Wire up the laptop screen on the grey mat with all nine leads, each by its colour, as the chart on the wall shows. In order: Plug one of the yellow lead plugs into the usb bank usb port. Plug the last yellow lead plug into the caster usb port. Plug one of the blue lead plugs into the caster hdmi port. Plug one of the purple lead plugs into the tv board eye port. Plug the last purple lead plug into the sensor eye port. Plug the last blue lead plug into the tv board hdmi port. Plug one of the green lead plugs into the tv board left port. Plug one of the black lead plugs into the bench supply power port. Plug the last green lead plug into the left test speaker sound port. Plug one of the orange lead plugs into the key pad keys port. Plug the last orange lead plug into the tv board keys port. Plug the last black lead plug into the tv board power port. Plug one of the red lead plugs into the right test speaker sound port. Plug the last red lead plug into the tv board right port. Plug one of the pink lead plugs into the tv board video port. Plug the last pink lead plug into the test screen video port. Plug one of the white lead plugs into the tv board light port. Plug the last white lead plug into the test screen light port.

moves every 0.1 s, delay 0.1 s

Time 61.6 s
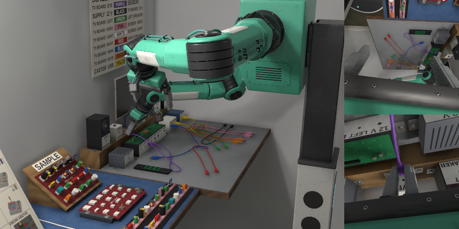C516 R455673758454587518463500407011e569627781 L487606632517586549412491546110e524549524

R497499504
R497499504
R497499503
R497500503
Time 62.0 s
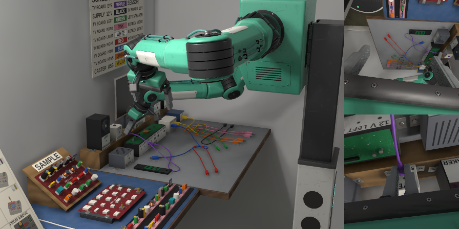C516 R453673760455587518463500407011e567626781 L487606632517586548412491546110e524549524

R496500503
R496499502
R496498502
R496498503
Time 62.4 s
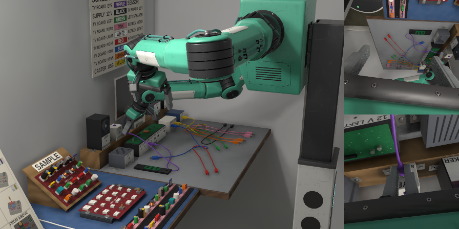C516 R451674760455587518463500407011e565625780 L487606632517586548412491546110e524549524

R495499504
R495499504500500501500
R495499504e494496501
R493499505501500502500
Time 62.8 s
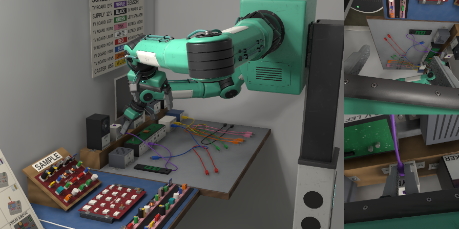C516 R450674761455588517463500407011e564625780 L488606632516586549412491546110e524549524

R492499505
R492499505
R492499505501500503500
R491499506
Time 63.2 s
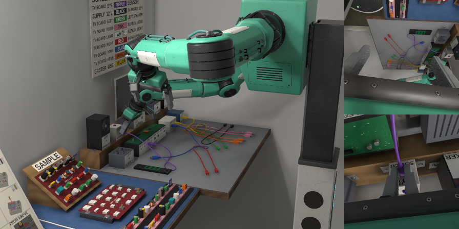C516 R449674762455588518463500407011e562623780 L488606632516586549412491546110e524549524

hold
hold
R497499503501500501500
R501499501500500500510
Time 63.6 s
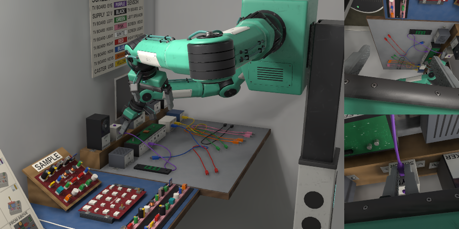C516 R449674762455588518463500407011e562623780 L488606632516586549412491546110e523549524

R502499500500500501507
hold
hold
R504496500
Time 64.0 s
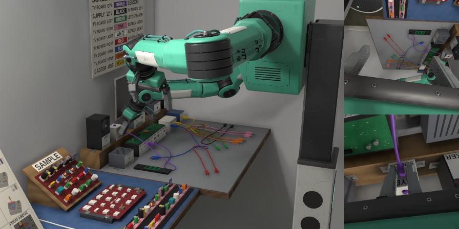C516 R448674762455588518463500407018e562624780 L487606632517586548412491546110e524549524

R508489498500500500500
R516482496500499500503
R530479496500495500500
R544482497500490500505
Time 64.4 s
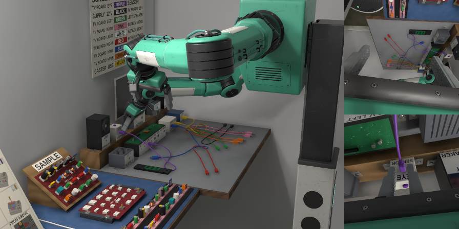C516 R453668760455587517465500406021e565624782 L487606632517586549412491546110e524549524

R553490500500484500500e544496534
R557500502500480501505e550491538
R558505503499478501500
R557508503499478500504
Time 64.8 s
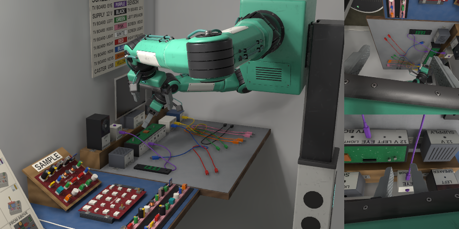C516 R476665760451587506489501401031e584623796 L488606632517586549412491546110e524549524

R548519502500481500500
R536532501500484500500
R514544499499490500500
R495549497
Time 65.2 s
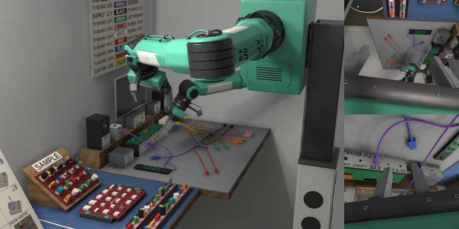C516 R494676760451587493516501401035e603617806 L488606632516586548412491546110e524549524

R487541491
R488528486
R491514481
R494505481
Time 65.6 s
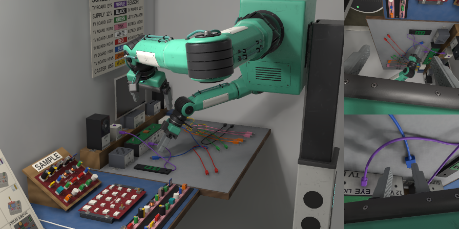C516 R488692755451587491517500401035e599624798 L487606632517586548412491546110e524549524

R497500489
R500499497
hold
hold
R497503500500498501500
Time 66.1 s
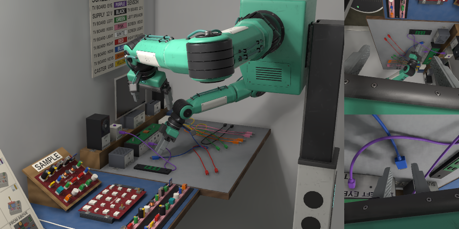C516 R487693751451587492517500401035e597627795 L487606632517586548412491546110e524549524

R494508499500496501500
R495512499
R498512500500499500500
R500507500
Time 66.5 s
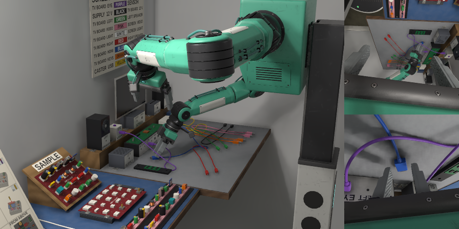C516 R485696751451586490520500402035e595627794 L487606632517586548412491546110e524549524

hold
hold
hold
R501499501500500500465
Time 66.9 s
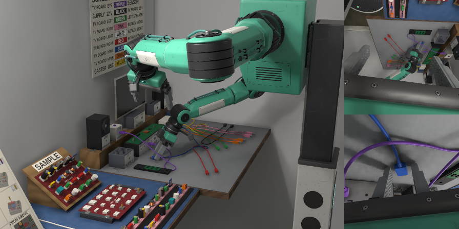C516 R484698751451587490521500402035e594627793 L487606632517586548412491546110e524549524

hold
hold
hold
R502494500
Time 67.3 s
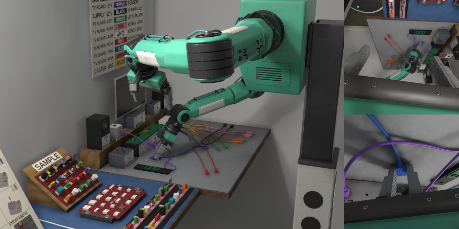C516 R484698751451587490521500402018e594627793 L487606632517586548412491546110e524549524

R502483501
R502469505500503500500e502491511
R504456510500507500500e505488514
R507450515500510500500e508488515
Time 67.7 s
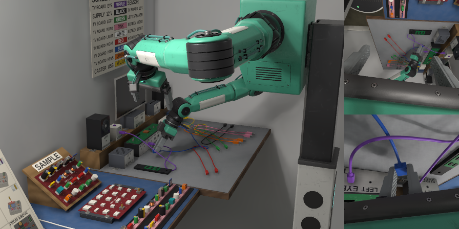C516 R485688752451587492517500402018e595625796 L487606632517586549412491546110e524549524

R509449518500512500500e509488516
R513458527500512501500
R519474539500512501500
R524487548500512500500
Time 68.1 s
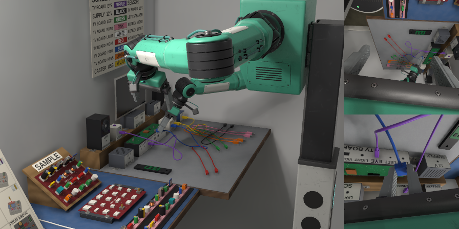C516 R490669762449586500500500400018e600620803 L487606632517586549412491546110e524549524

R525495552500511500500
R525499552500511500500
R526501552500511500500
R526500552501511500500
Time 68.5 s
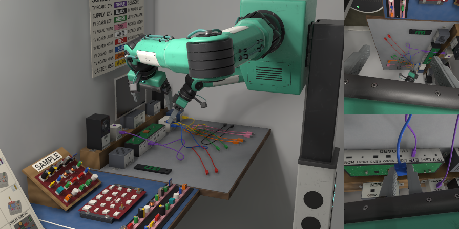C516 R501667784450586509482500402018e614611811 L488606632517586548412491546110e524549524

R526500552501511500500
R522504549500510500500e520477512
R515512545500509500500e512485508
R506521535500506500500
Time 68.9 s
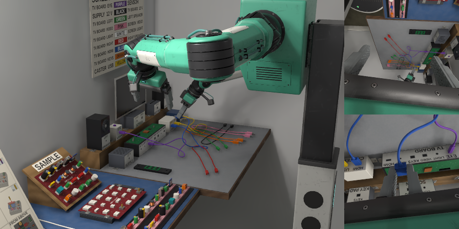C516 R511669806452586517467500405018e625601816 L488606632516586548412491546110e524549524

R495529520501503500500
R487533510
R484533505
R486530504500500501500
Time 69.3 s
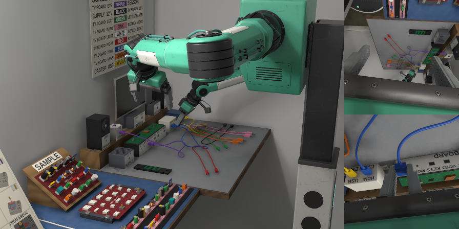C516 R508682815453586519463501407018e623605814 L487606632517586548412491546110e524549524

R489526504
R493517503
hold
hold
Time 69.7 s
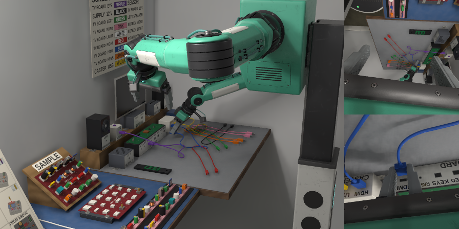C516 R503692816452586519463500407018e617612810 L487606632517586548412491546110e524549524

hold
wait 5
R499499500
R497499501
R496499502
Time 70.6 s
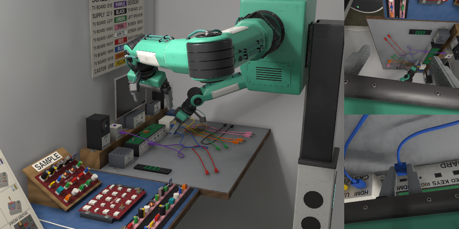C516 R503692816452586519463500407018e617612810 L487606632517586548412491546110e524549524

R496498503
R496498503500501500500
R497499503
R497499503
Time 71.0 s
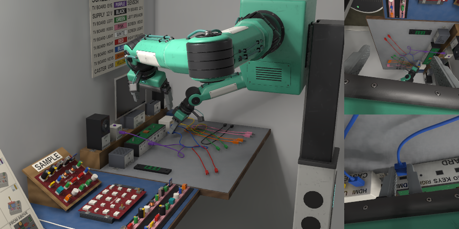C516 R501692818453586519463500407018e615613810 L487606632517586548412491546110e524549524

R496499503
R495499502
R495499502
R496499502
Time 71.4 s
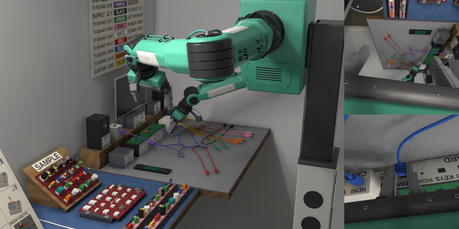C516 R499692819453586519463500407018e613613809 L487606632517586548412491546110e524549524

R496499502
R495498502
R493498502501500502500
R491499503
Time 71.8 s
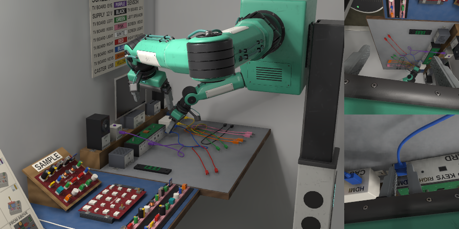C516 R498692820453586519463500407018e611613809 L488606632516586548412491546110e524549524

R490498504
R489498505501500503500
R488499505
R488498505
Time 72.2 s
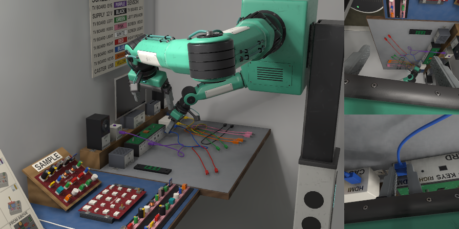C516 R497692820453586519462501407018e610614809 L488606632516586548412491546110e523549524

hold
hold
hold
R496499501500500502500
R500499500500500500510
